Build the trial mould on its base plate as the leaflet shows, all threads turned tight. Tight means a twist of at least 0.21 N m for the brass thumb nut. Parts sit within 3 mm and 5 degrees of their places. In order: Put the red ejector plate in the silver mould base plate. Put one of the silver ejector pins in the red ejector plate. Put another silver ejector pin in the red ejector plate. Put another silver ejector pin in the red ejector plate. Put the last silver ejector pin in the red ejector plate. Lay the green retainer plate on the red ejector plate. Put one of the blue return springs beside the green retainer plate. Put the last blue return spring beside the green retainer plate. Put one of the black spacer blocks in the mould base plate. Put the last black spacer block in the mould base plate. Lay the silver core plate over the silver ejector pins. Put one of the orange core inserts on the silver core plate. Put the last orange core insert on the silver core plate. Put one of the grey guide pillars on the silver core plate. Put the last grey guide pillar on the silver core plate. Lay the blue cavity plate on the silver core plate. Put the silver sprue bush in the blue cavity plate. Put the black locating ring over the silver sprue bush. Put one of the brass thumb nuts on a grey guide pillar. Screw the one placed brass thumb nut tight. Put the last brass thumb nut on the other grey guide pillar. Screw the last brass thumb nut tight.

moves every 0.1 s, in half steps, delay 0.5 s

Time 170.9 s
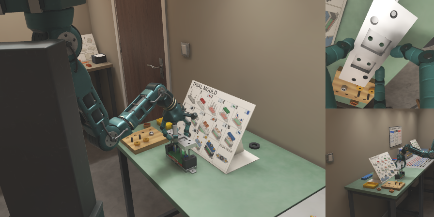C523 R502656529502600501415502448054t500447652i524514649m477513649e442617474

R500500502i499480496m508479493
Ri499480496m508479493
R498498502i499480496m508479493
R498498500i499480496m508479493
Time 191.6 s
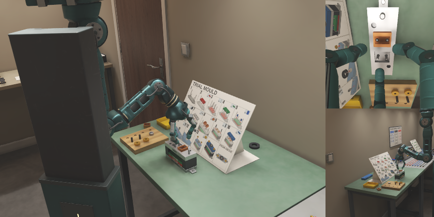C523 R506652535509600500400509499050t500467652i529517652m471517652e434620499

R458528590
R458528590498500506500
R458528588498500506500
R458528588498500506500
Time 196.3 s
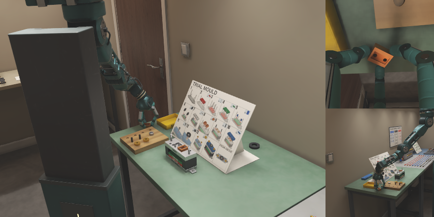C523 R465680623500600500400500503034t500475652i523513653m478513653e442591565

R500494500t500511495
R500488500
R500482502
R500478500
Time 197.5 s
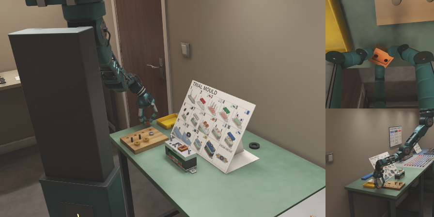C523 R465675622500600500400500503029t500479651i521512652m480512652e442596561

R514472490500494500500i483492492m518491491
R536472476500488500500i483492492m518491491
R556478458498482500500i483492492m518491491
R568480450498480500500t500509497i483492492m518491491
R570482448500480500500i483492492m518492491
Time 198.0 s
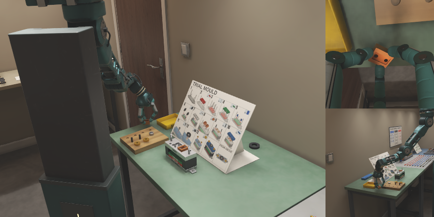C523 R465675622500600500400500503029t500479651i521512652m480512652e442597559

R568482452500480500500i483492492m518492491
R562484456500480500500i483492492m518492491
R546488468500484500500i483492492m518492491
R528492478500490500500i483492492m518492491
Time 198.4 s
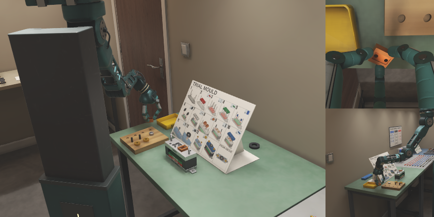C523 R474669616500600499400500492029t500479651i521512652m480512652e446605549

R514496490i483493492m518492491
Ri483493492m518492491
Ri483493492m518492491
Ri482493492m518492491
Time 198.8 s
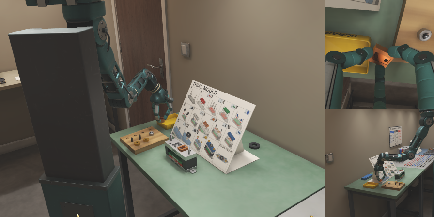C523 R489665605500600500403499477029t500479651i521512652m480512652e450610539

Ri482493492m518492492
Ri482493492m518493492
Ri482493492m518493491 B497500500
Ri482493492m518493491 B486500500
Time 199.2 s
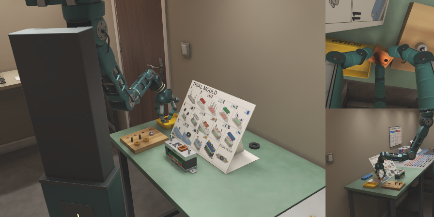C523 R491665604500600500403500475029t500479651i521512652m480512652e450611538

Ri482493492m518493491 B472500500
Ri482493492m518493492 B459500502
Ri482493492m518493492 B449500503
Ri482493492m518493492 B442500503
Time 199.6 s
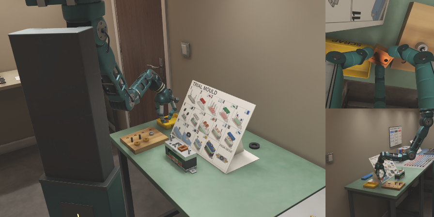C523 R491665603500600499403500475029t500479651i521512652m480512652e450611538

Ri482493492m518493492 B440499502
Ri482494492m519493492 B442499501
Ri482494492m519493492 B449500499
Ri482494492m519493491 B459500498
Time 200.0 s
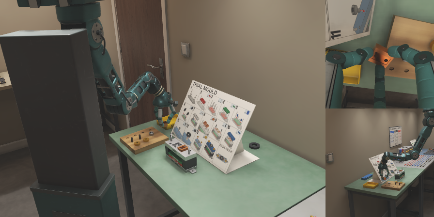C523 R487665588500600499403499475029t500479651i521512652m480512652e446610522

Ri482494492m519493491 B472500500
Ri482494492m519493491 B486500501
Ri482494492m519493491
Ri482494491m519494491
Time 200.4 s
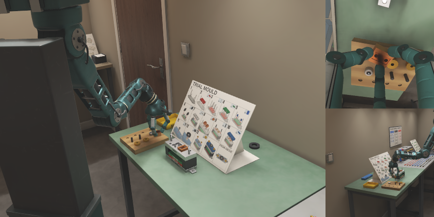C523 R480665563500600500403500475029t500479651i521512652m480512652e440611498

Rt500508496i481494491m519494491
Ri481494492m519494491
Ri482494492m519494491
Ri482494492m519494491
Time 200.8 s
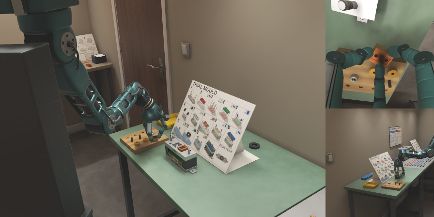C523 R478665556500600500403500475029t500479651i521512652m480512652e438611490

Ri481494492m519494491
Rt500508497i481494492m519494491
Ri481494492m519494491
Ri481494492m519494491
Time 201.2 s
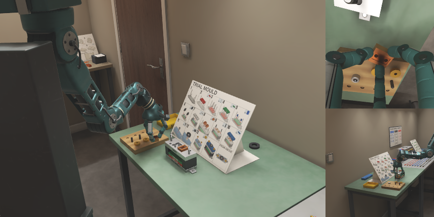C523 R479665556500600499403500475029t500479651i521512652m480512652e438611491

R504490486502498498500i481494492m519494491
R508476466506494496500i481494492m519494491
R516464446510488494500i481494492m519494491
R524454432512484492500i481494492m519494491
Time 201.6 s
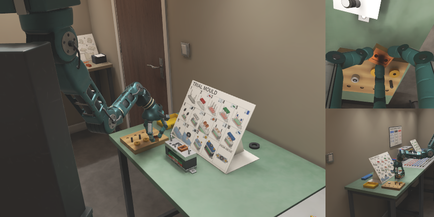C523 R479665556500600499403500475029t500479651i521512652m480511652e438611490

R538456434508482492500i481494491m519494491
R552466446502482496500i481494491m520494491
R568482468494480502500i481494491m520494491
R582496486488480506500i481494492m519494491
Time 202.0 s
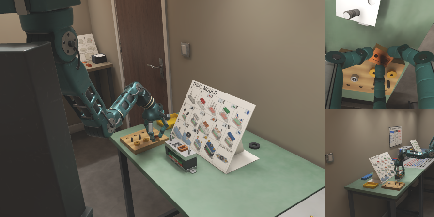C523 R481660548503600505405505469029t500479651i521512652m480511652e437614483

R576508498488484506500i481494492m519494491
R556516500490490506500i481494492m519494491
R530518500494494504500i481494491m519494491
R510512500t500507497i481494491m520494491
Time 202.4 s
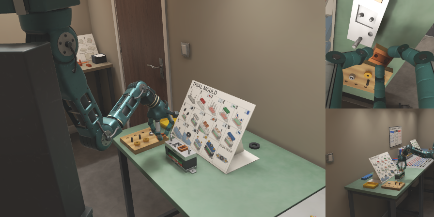C523 R491654538504600506410507458029t500479651i521512652m480511652e438616475

R500506500i481494491m520494491
Ri481495492m519494491
R500500500i481495492m519495491
Ri481495492m519494491
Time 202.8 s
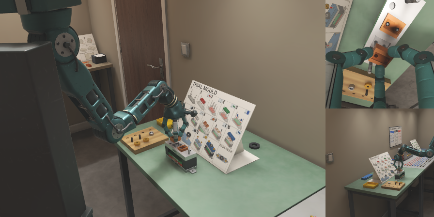C523 R504657538499600499414499450029t500479651i521512652m480511652e447613480

R500500500i481495491m519494491
R500500500500498500500i481495491m519495491
R500502498i481495492m519495491
R500504498i481495492m519495491
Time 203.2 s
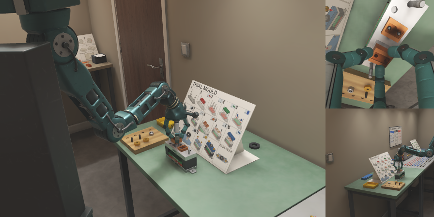C523 R504658538499600499414499449029t500479651i521512652m480511652e447613480

R500508498i481495492m519495491
R500510500i481495492m519495491
R500510500i481495492m520495491
R498510500i481495492m520495491
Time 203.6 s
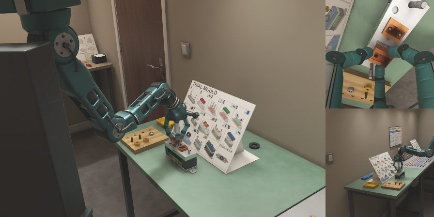C523 R504658538499600499414499449029t500479651i521512652m480512652e447613480

R498508500i481495492m519495491
R500508500i481495492m519495492
R500510500i481495491m519495491
R500510500i481495491m520495491
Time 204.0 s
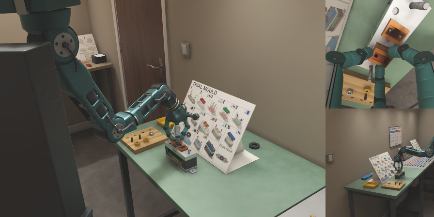C523 R504660538499600499414499449029t500479651i521512652m480511652e447613480

R500510500i481495491m520495491
R500506500i481495492m519495491
R500506498i481496493m519495492
Ri481496493m519495492
